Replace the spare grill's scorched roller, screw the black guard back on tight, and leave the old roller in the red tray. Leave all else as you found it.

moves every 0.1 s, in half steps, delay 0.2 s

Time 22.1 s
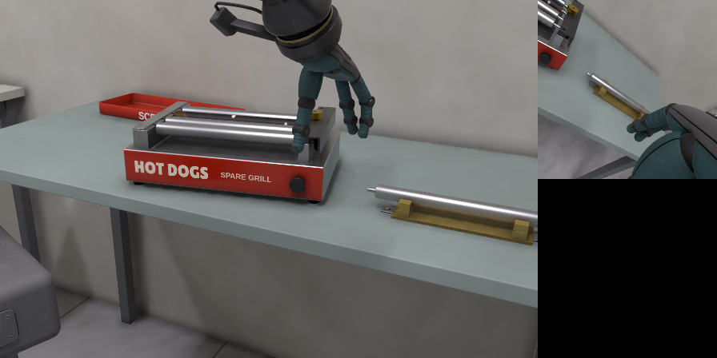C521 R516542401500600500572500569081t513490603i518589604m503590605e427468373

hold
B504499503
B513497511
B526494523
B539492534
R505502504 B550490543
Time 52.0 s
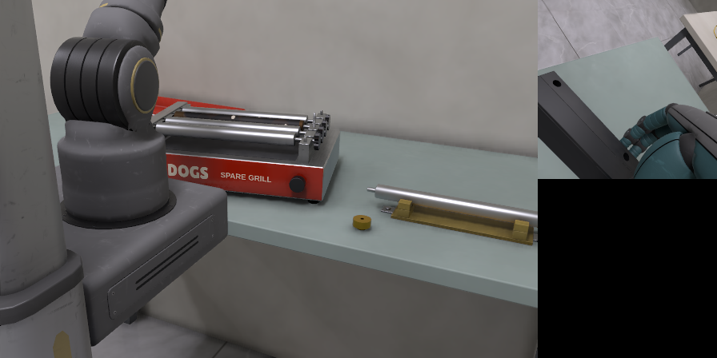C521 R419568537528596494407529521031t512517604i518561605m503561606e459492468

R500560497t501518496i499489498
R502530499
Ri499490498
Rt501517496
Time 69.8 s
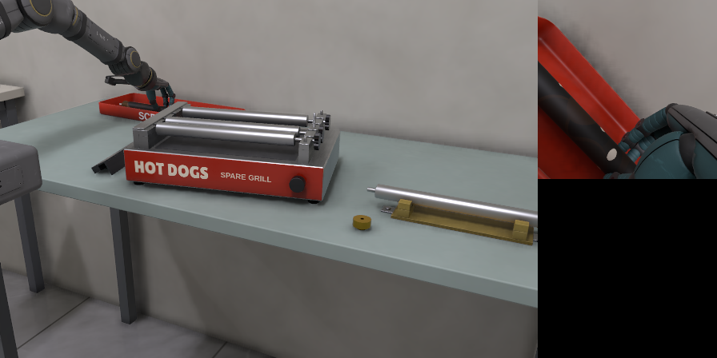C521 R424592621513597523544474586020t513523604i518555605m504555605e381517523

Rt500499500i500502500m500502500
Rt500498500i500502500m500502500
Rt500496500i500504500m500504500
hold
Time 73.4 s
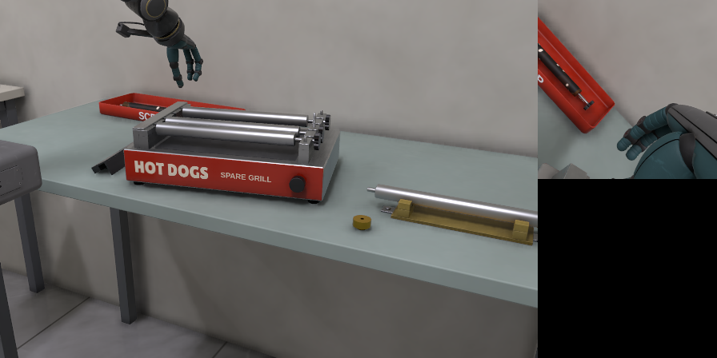C521 R455555545507599514542485589031t513518605i518561605m503562605e401476460

R575500391
R575500391495498504500
R575502391495498504500
R575500393492498503500
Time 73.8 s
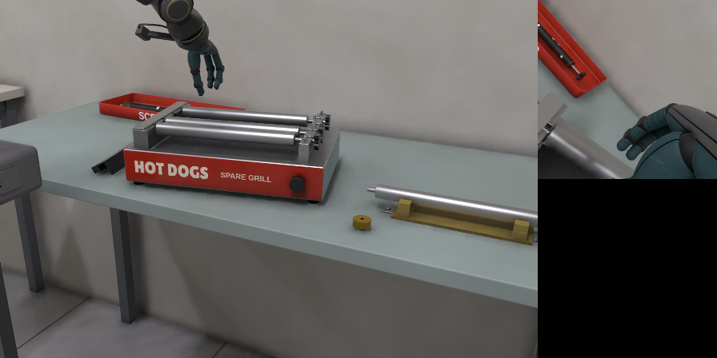C521 R468555525505599510541488590031t513518605i518561605m503562605e405481447

R571502399492498503500
R564500409
R550500430497498502500
R534500452
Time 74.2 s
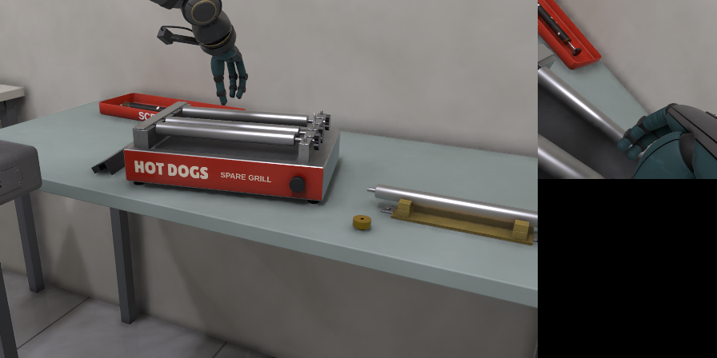C521 R481555507503600507540493591031t513518605i518561605m503562605e408487438

R516500475497500500500
hold
hold
hold
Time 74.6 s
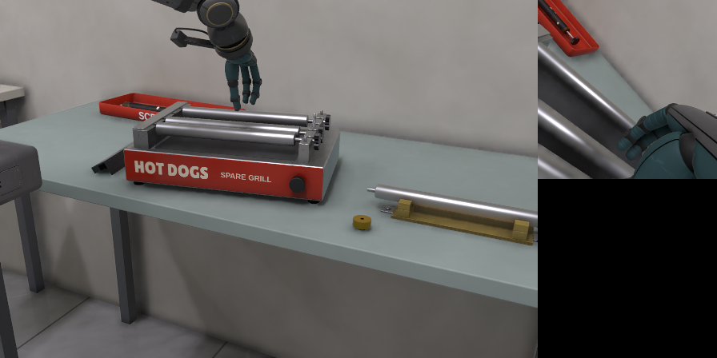C521 R486555498502600506540494592031t513518605i518561605m503562605e411491436

hold
hold
R501500504
R499500506
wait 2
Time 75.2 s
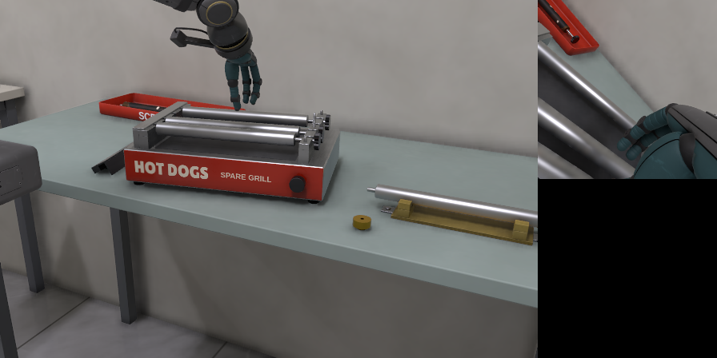C521 R486555498502600505540494591031t513518605i518561605m503562605e410490436

hold
hold
B500495500
B499486500
B499475500
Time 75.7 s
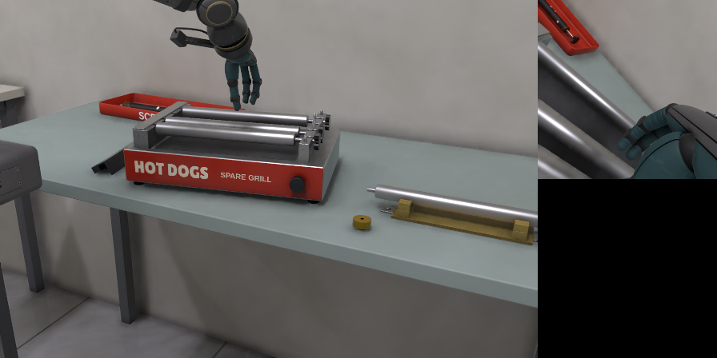C521 R486555499502600505540494591031t513518605i518561605m503562605e410490436

B498465500
B498456500
B497447500
B497440500
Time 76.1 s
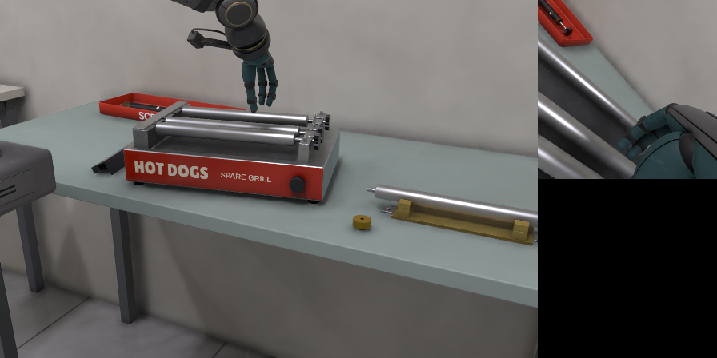C521 R496555494503600505540494591031t513518605i518561605m503562605e418490432

B497435500
B497432500
B496429500
B496428500
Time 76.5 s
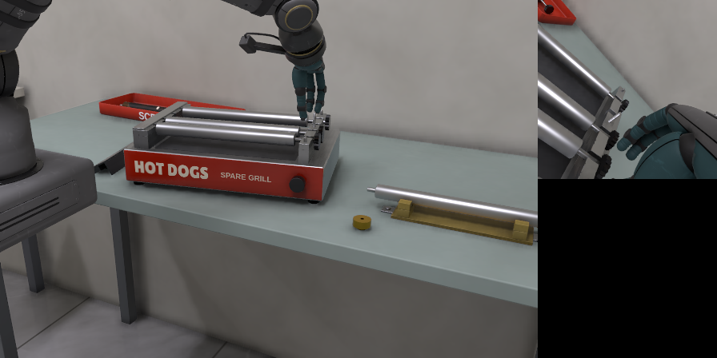C521 R518555482502600505540494591031t513518605i518561605m503562605e439490421

B496428500
B497431500
B497435500
B497440500
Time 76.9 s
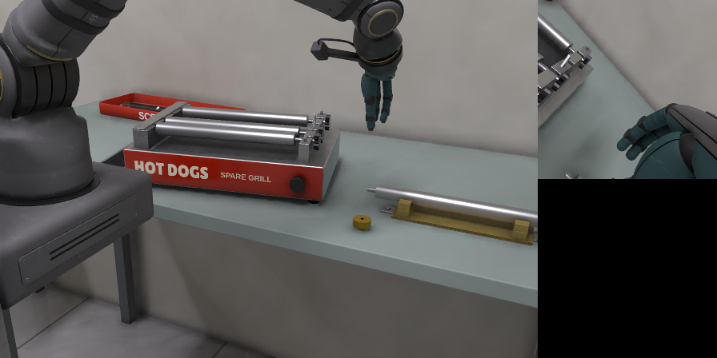C521 R545555468502600505540494591031t513518605i518561605m503562605e466490407

B497447500
B498455500
B498464500
B499473500
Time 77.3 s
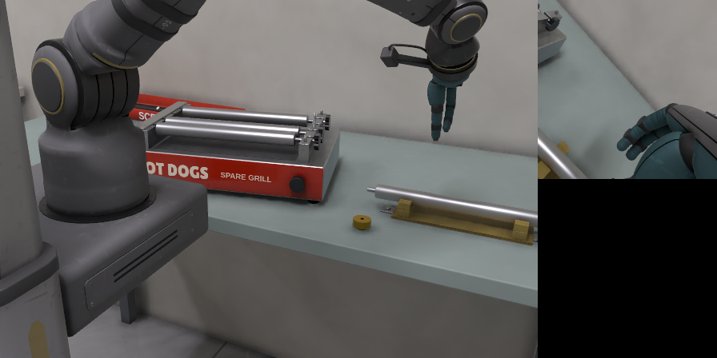C521 R566555457502600506540494591031t513518605i518561605m503562605e488490396

B499484500
hold
hold
hold
